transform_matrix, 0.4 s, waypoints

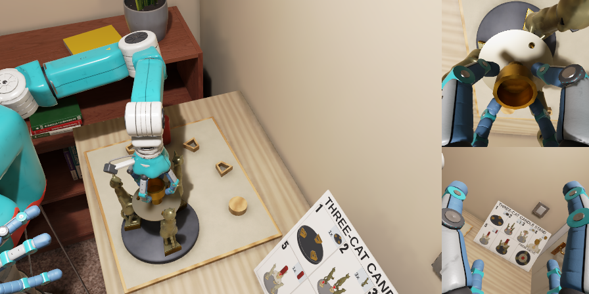R 404 -172 483, 74 67 -7, 63 -73 -25, 126, tips 0 -73 123, 72 0 123, 0 72 123, -72 0 123. L 412 178 197, 0 -1 -100, -99 11 0, 53, tips 0 33 123, 33 0 124, 0 -33 123, -33 0 123. Base. Camera 674 -409 1024, -12 66 -74, 98 21 2
right matrix: 0.216 0.635 0.742 0.404 -0.138 -0.733 0.667 -0.172 0.967 -0.246 -0.071 0.483; gripper: 0.126; thumb: 0.000 -0.073 0.123; index: 0.072 0.000 0.123; middle: 0.000 0.072 0.123; ring: -0.072 0.000 0.123
left matrix: -0.115 -0.993 0.002 0.412 -0.993 0.115 -0.011 0.178 0.011 -0.003 -1.000 0.197; gripper: 0.053; thumb: 0.000 0.033 0.123; index: 0.033 0.000 0.124; middle: 0.000 -0.033 0.123; ring: -0.033 0.000 0.123
base: 0.000 0.000 0.000

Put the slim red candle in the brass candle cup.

right matrix: 0.215 0.635 0.742 0.404 -0.138 -0.732 0.667 -0.172 0.967 -0.246 -0.070 0.483
left matrix: -0.090 -0.996 0.017 0.408 -0.996 0.090 -0.026 0.189 0.024 -0.019 -1.000 0.258; gripper: 0.066; thumb: 0.000 0.040 0.123; index: 0.040 0.000 0.124; middle: 0.000 -0.039 0.123; ring: -0.039 0.000 0.123
